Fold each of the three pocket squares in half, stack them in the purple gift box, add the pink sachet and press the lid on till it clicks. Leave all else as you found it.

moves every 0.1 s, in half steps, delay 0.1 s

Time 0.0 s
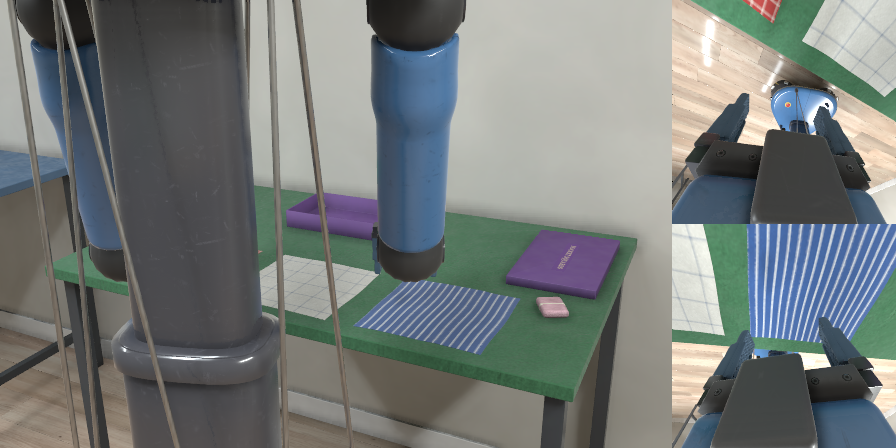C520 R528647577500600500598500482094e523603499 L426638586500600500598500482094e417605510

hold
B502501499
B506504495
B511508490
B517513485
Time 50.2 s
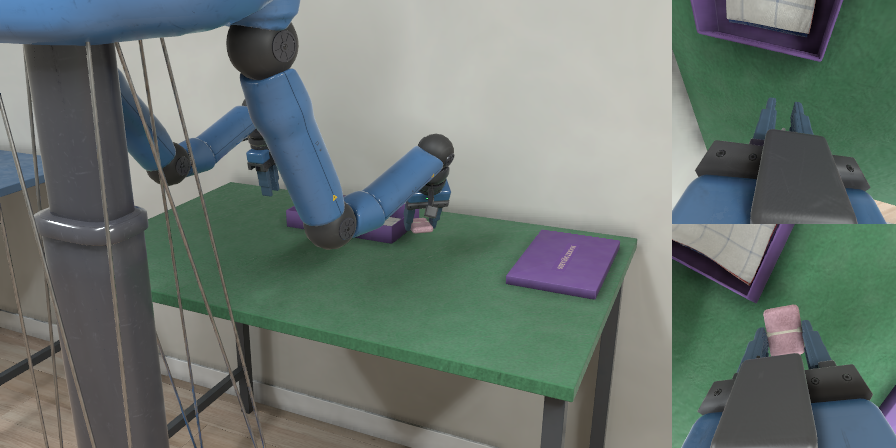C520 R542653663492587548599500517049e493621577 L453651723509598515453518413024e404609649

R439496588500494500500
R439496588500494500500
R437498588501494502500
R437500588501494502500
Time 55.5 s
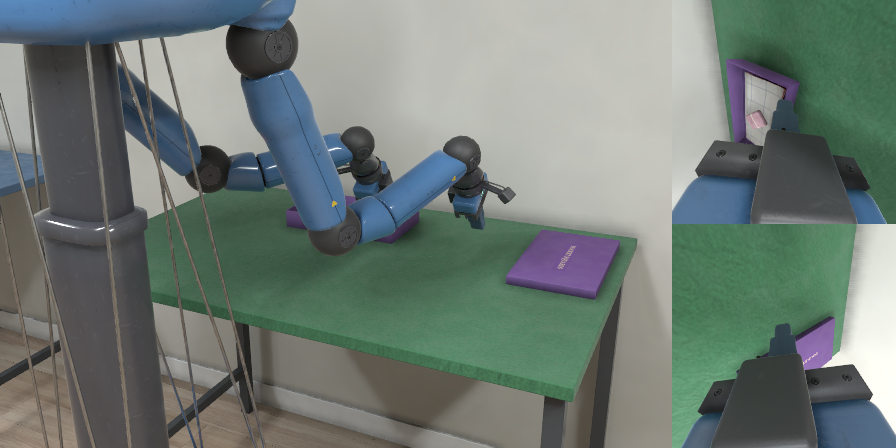C520 R575648642526583549539444573000e495621571 L523648670526583549461556427000e431605620

B500488500
B501479500
B501471500
B501464500
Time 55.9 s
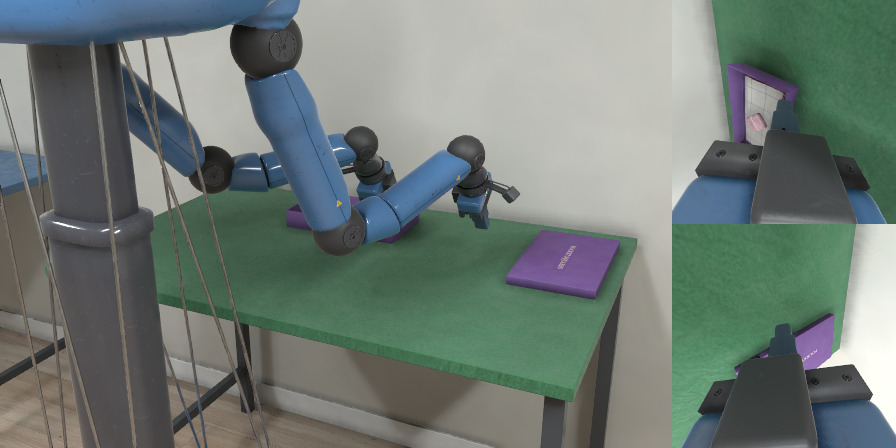C520 R578647640527583549539444573000e499621569 L527647668527583549461556427000e435605618

B501457500
B502453501
B502450501
R500500500 B502448501
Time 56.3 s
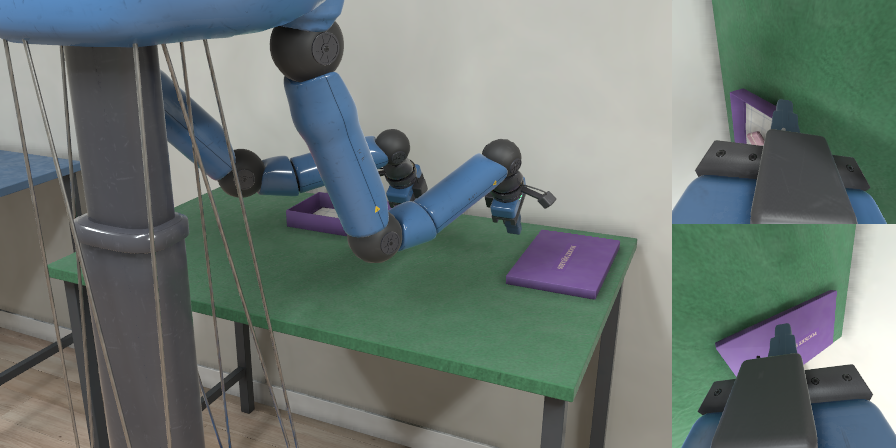C520 R595648632526583549539444573000e516622561 L544648660526583549461556427000e451605610

B502446500
B502446500
B501448500
B501451501
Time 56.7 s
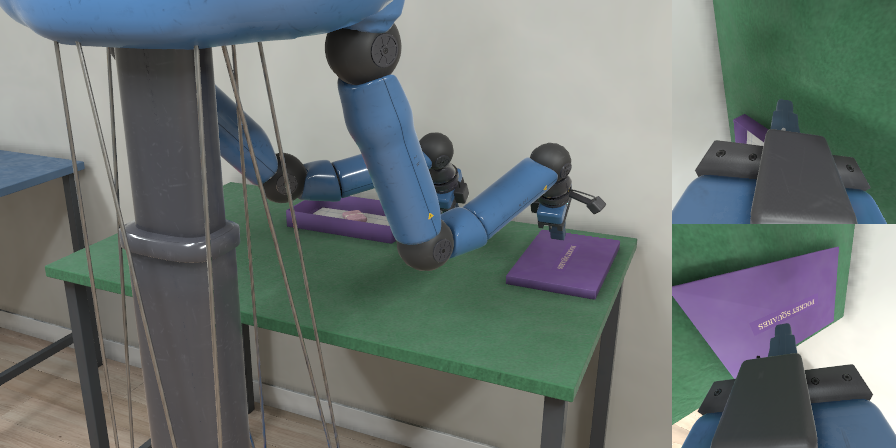C520 R616648622526583549539444573000e537621551 L565648649526583549461556427000e473605599

B502455501
B502460500
B501467500
B500474500
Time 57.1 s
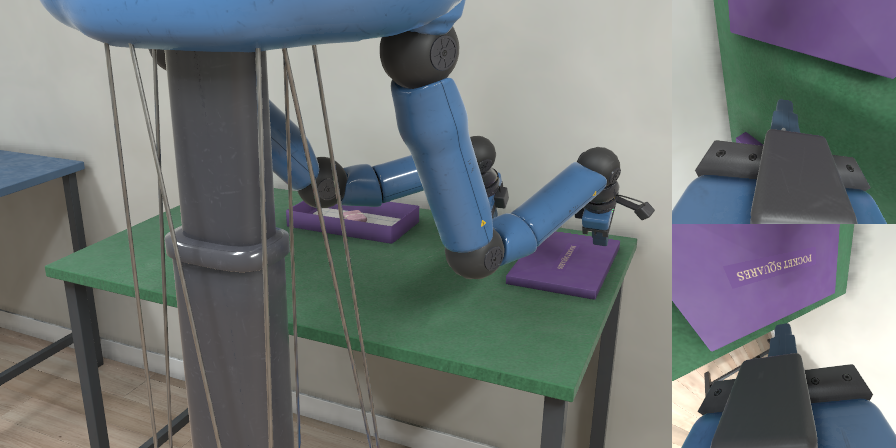C520 R635648613526583549539444573000e555621542 L584648640526583549461556427000e491605590

B500482500
B501490500
hold
hold
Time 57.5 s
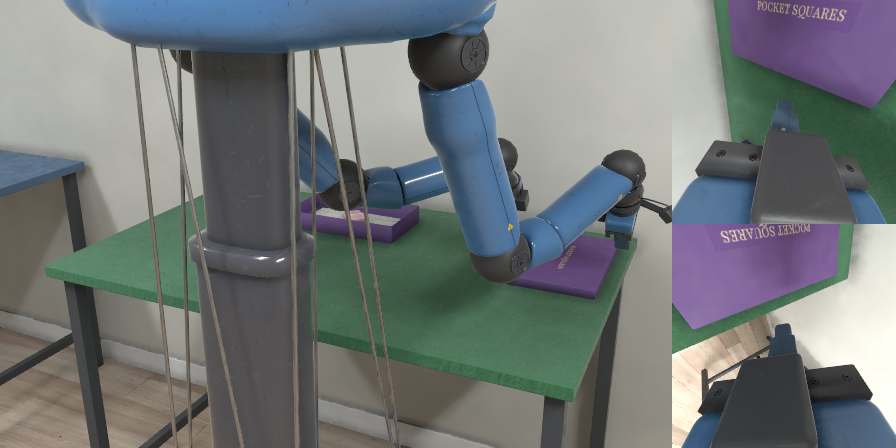C520 R643648609526583549539444573000e563621538 L592648636526583549461556427000e499605587

hold
hold
hold
hold
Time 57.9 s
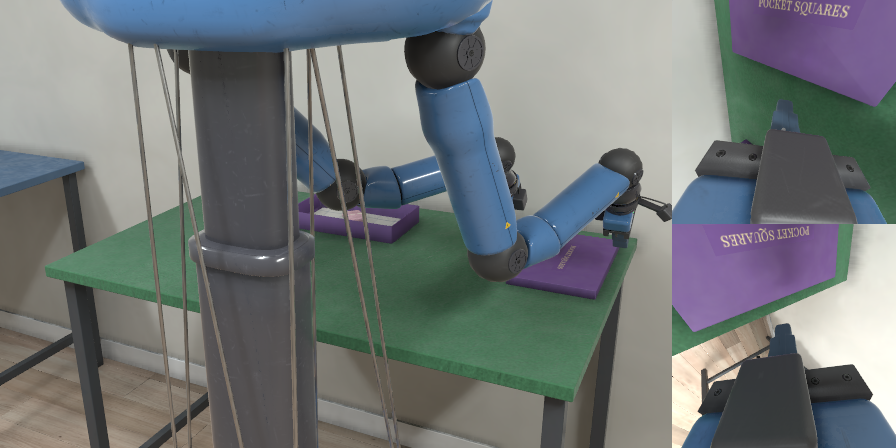C520 R642647610526583549539444573000e563621538 L591648637526583549461556427000e499605587

hold
hold
hold
R496524500 L499524498
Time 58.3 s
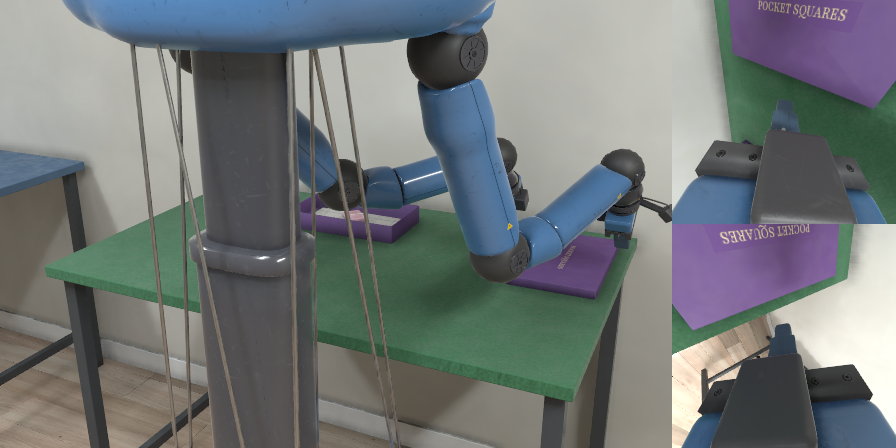C520 R643648609526583549539444573000e563622538 L591648637526583549461556427000e499605587

R495552498 L502552495
R495572498 L503572492
R494574500 L504574494
R491560504 L507558495
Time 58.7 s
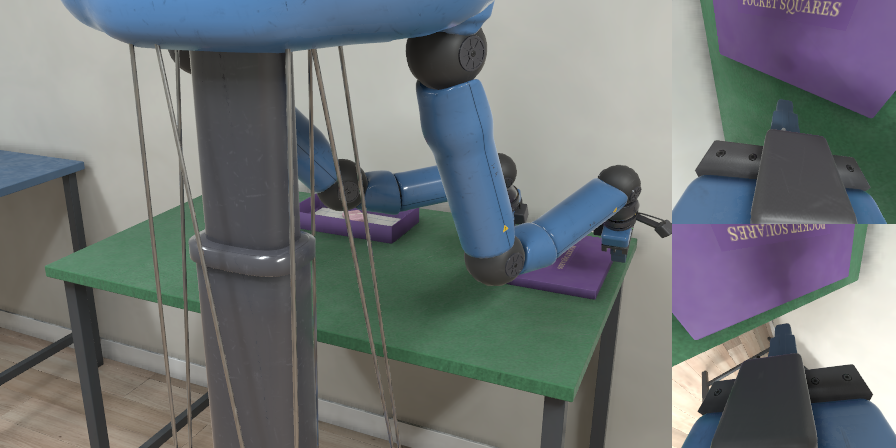C520 R642657609526583549539444573000e561622537 L591658636526583549461556427000e499605586

R489536504 L509536495499500498500
R491516504 L509518495
R491506504 L504506494
R484500502 L494500496
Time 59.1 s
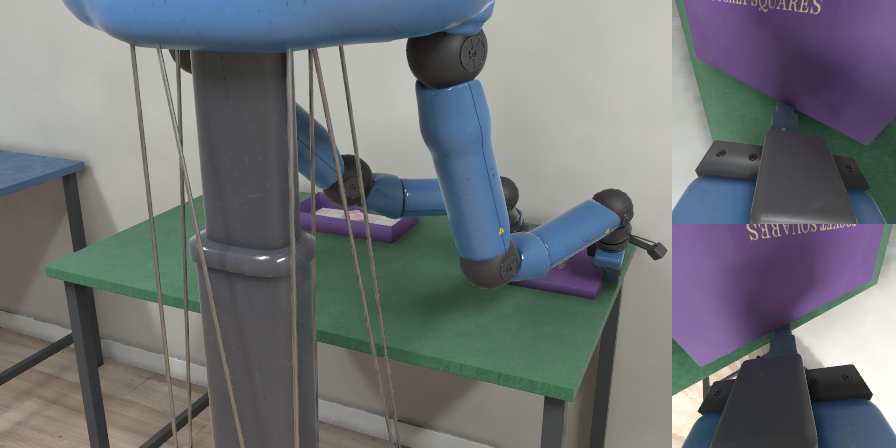C520 R640667610526583549539444573000e559623536 L593667635526583549461556427000e502603587

R468500499500502500500 L480500497500502500500
R441502497 L454498498500504500500
R417500495501504502500 L431496498499506498500
R401498493501506502500 L416496500499508498500
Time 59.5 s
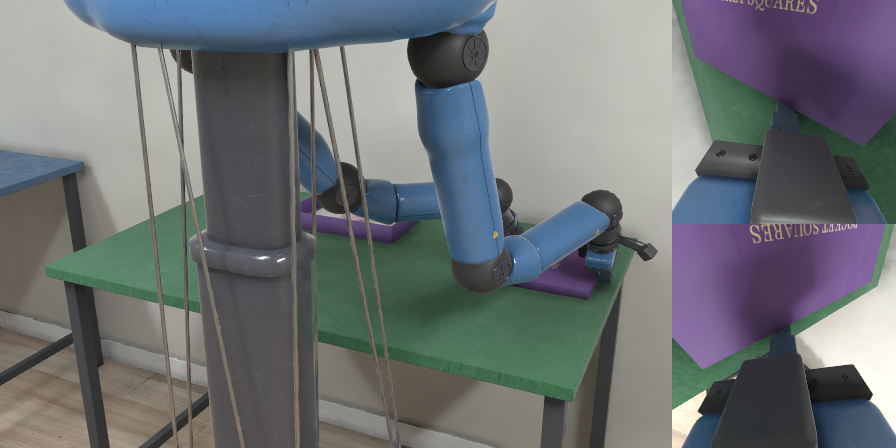C520 R634667610528583549540444573000e553625533 L588668635526583549460556427000e496608585

R394498491500508500500 L411498502499510498500
R392500492501512502500 L412498504499514498500
R391500490501514502500 L417498506500516500500
R393500489501516502500 L421498511500518500500
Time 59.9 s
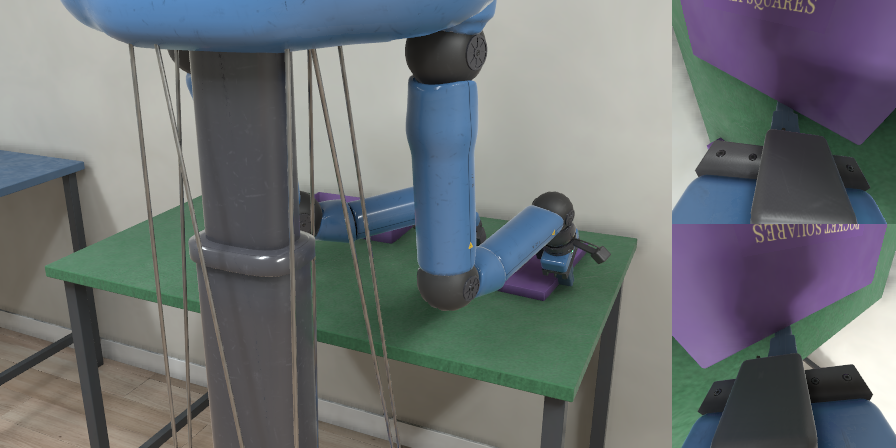C520 R612667607532583546545444569000e539627523 L568667636530583547455556430000e475620582

R393500489501518502500 L423498512499522498500
R392498492503520501500 L428498512499524498500
R392498492503522501500 L430498514500524500500
R392498492501524504500 L434498517502526499500
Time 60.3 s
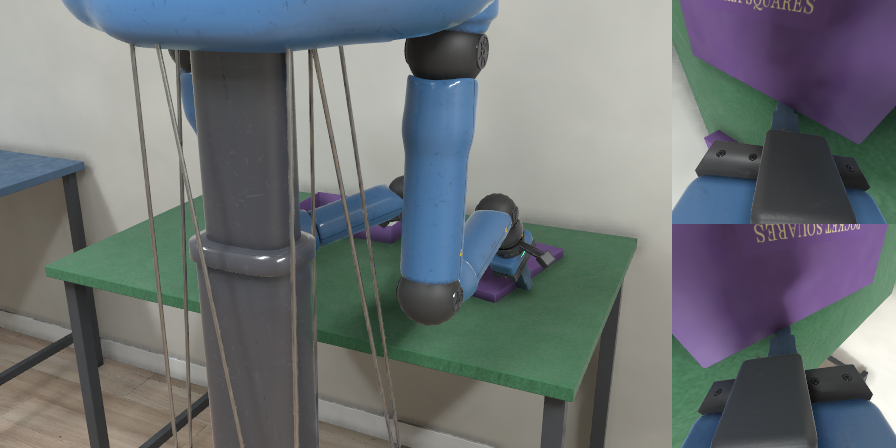C520 R590667604538583541555444562000e531626509 L551668639537583542445556438000e458625579

R393498494501526504500 L438498517499528498500
R393498495503528501500 L442498518499530498500
R394498497503530501500 L445498519500532500500
R393498500503530501500 L447498518500532500500
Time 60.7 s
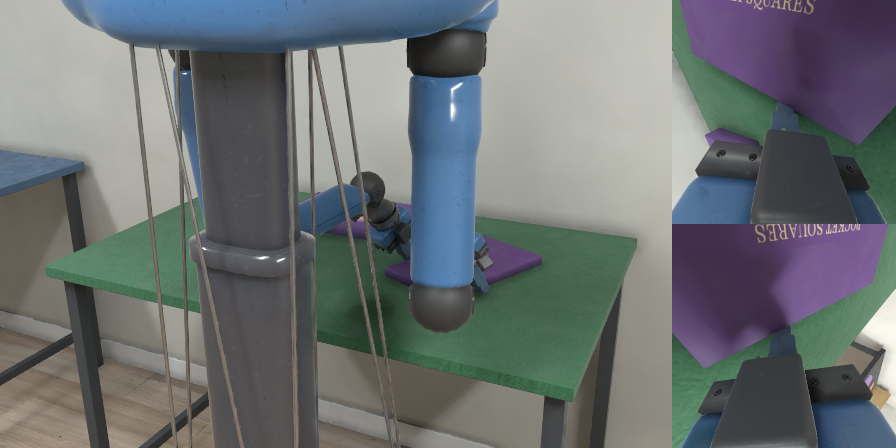C520 R567667602546583532566444550000e536625503 L536668644545583534434556450000e447627575

R394498502501530502500 L451498517499532498500
R401498503501530504500 L457498516499532498500
R414496505503526503500 L463500514500530500500
R436496505503520501500 L473500508498522501500
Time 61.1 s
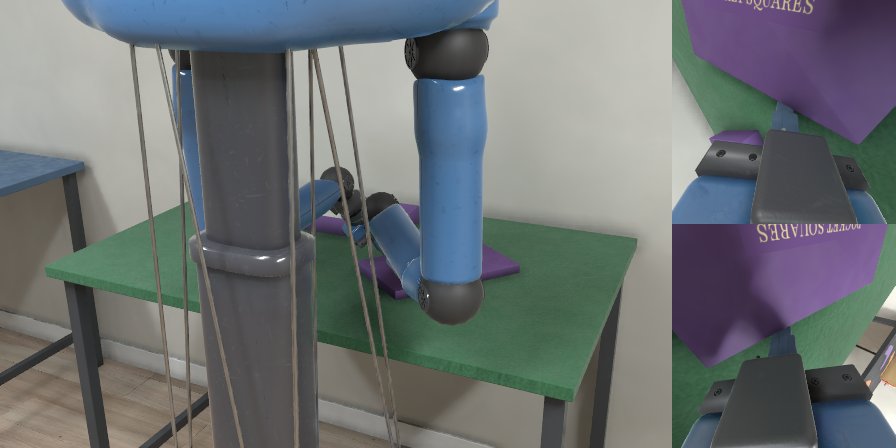C520 R546668601552583521576444533000e540627513 L525667649552583523424556467000e444627574

R459498505501512502500 L484500502498514501500
R481498505501506502500
hold
hold
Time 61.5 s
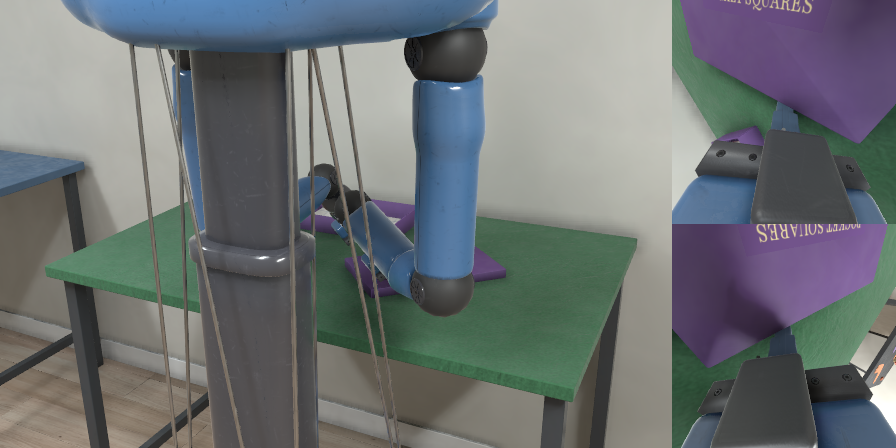C520 R536668601554583515579444524000e538627519 L521667651553583517421556475000e444627575

R498492501 L500494500
R500484496 L498486505
R508472488501496502500 L493470509500498500500
R517462487500492500500 L491460510500494500500
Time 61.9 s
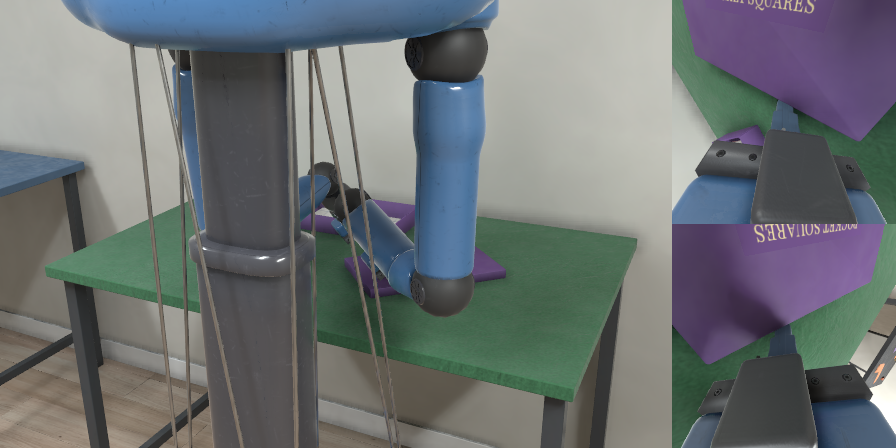C520 R536666600554583516579444524000e538627519 L521666651553583517421556476000e445627576

R528462494500486500500 L488462502500486500500
R537468503500478500500 L485470495500478500500
R548482509500470500500 L480484486500470500500
R554494514502464499500 L478494483500464500500
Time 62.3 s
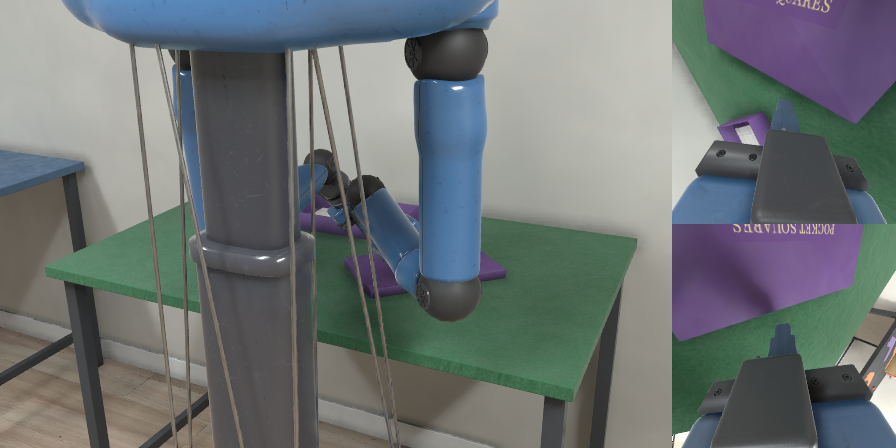C520 R542658599551583522576444533000e540627513 L518658652551583522424556467000e444627575

R557500515502464499500 L478500481500464500500
R557500515499464498500 L477500479500464500500
R556500513499462498500 L478500481500462500500
R554498514502462499500 L478500481500462500500
